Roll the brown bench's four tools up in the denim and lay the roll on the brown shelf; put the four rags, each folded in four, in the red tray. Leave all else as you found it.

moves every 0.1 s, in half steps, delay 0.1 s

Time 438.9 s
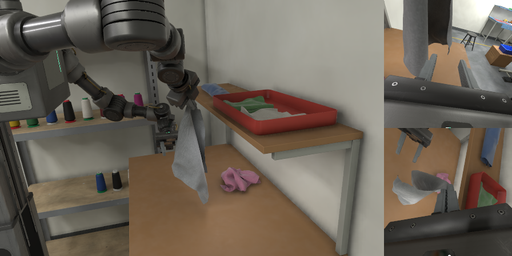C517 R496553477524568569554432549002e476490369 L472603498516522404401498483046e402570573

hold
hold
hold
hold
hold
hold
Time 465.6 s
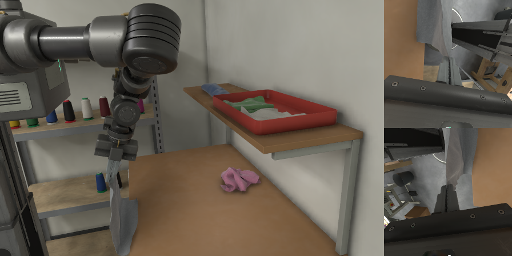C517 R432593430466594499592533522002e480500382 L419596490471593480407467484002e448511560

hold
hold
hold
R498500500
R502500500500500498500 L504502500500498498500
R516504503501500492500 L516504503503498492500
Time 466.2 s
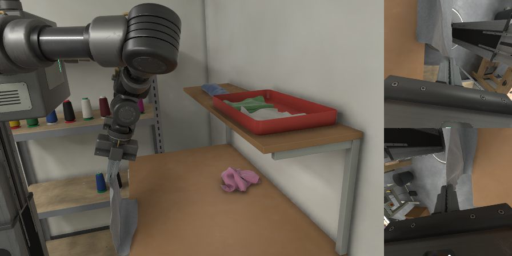C517 R432593430466594499592533522002e480500382 L419596490471593480407467484002e448511560

R531506508503502486500 L532506506503498486500
R547508512506502480500 L547508512506498480500
R557510512506502476500e500488502 L557510512506496478500
R559512513504500476500 L561510513506496476500
R561512513504500476500 L563510515506498476500
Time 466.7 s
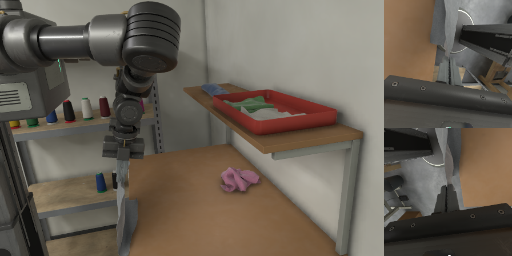C517 R441595432479598503595520522002e481498382 L428597492483597483404480481002e448509560

R563512515504502476500 L563510515506498476500
R561510513506502476500 L561510513506496476500
R561510513506502476500 L561512513506496478500e503492492
R559512513504502478500 L559512513506498480500
R559514513504502480500 L559512513506498480500
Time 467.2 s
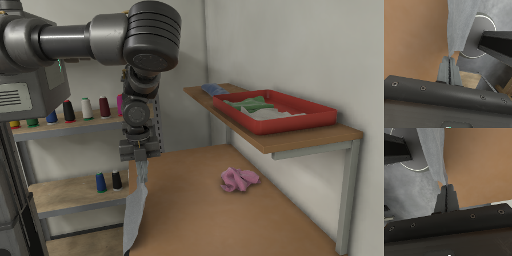C517 R457598435499600507598499521002e481499383 L444600495503599488402501478002e449507559

R557516512503500482500 L557514514505498482500
R559516513503500482500 L557516514505498482500
R557518512503502482500e500512504 L557518512505498482500
R555520512503502484500e502510504 L555520512505498484500
R555522512503500484500 L555520512503498486500
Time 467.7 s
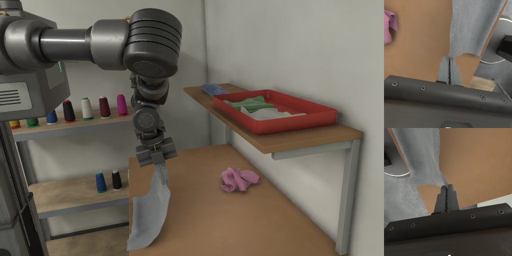C517 R473602439515598509596483520002e481502383 L460604499519598493404517477002e449509558

R553522512503500486500 L553522512503498486500
R553524512501502486500 L553522512505498486500
R553526512501502486500 L553524512505498486500e501514488
R551526512503500488500 L551526512505498488500e501514490
R551526512503500488500 L551528512505500488500e501514490
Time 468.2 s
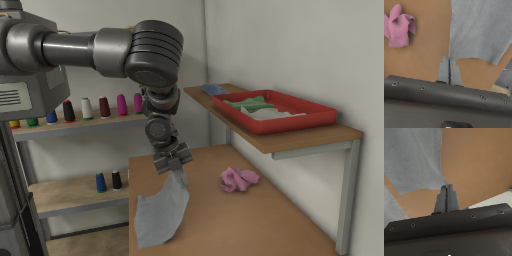C517 R487609442527596510594471519002e481507385 L474610502530595497407529476002e448513557

R549528512503500488500 L549528510505500488500
R547532512501500490500 L549528510503500490500
R547532510501500490500 L545532510503498492500
R545534510501500492500 L545534511505498492500
R541534509501500492500e499522518 L541534509504500494500
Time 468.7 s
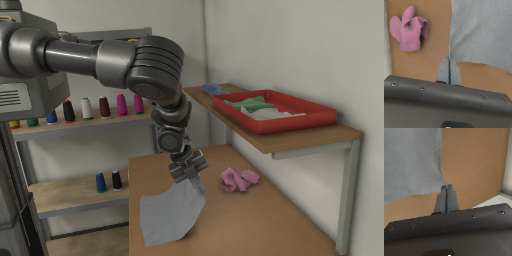C517 R500617445536593512591463519002e480514387 L487618505538592501410537477002e448518554

R530528506 L532526506502500496500
R520518506 L520516504500500496500
L508508503
hold
R500498500500500498500
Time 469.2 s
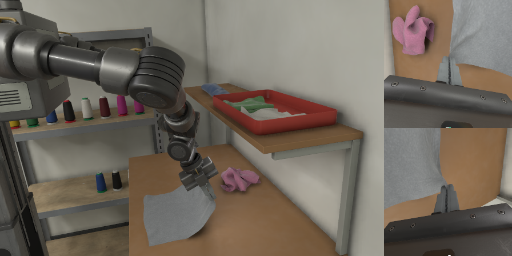C517 R507623446539591512590460519002e480518390 L494624506541591503412541477002e448522551

hold
hold
hold
hold
R488496497 L488496499500500502500
R476492494500502502500 L476492496
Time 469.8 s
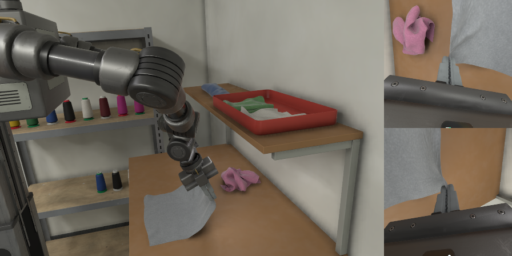C517 R507623446539591512589459519002e480518390 L494624506541591503412541477002e448522551

R463488491 L465490491500502504500
R455488489500500504500 L457488489500502506500
R449492488500500506500 L451488488499500508500e504486500
R451496488498500506500 L453488488499500508500e504486500
R451500486498500504500 L453492488
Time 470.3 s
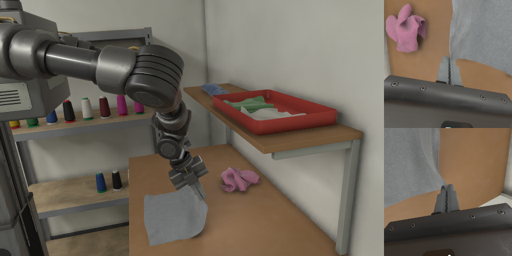C517 R499621444537592512590461518002e479517386 L486622504538592502410538478002e448520552

R451502486500500504500e498500494 L453496488500500504500
R449506486 L453504488
R451508486 L453508486
R451514486498500500500 L453514484
R455518487 L455518485502500500500
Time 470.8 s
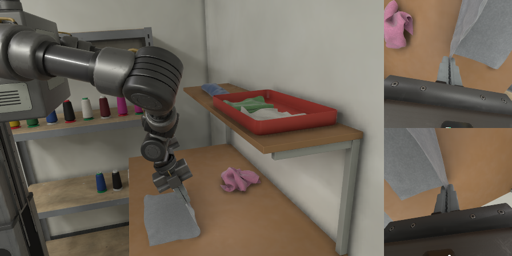C517 R485621441534593511592464518002e479518384 L473621501535594502409534478002e448521552

R459522489e488532493 L459522489
R459528489e483542485 L461526489502500500500
R463532489e481544487 L465532489502500500500
R465536489498500500500e485542493 L467536489504500500500
R467538489e486536497 L469538490
